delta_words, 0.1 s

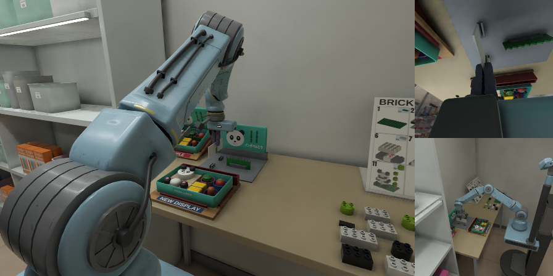R 26 273 819, 0 100 0, 88 0 -47, 2. Base. Camera 367, -1 30 95, 100 3 0

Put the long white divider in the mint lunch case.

R left 11 up 19 near 31 tipaway 1 close 2 B500500500
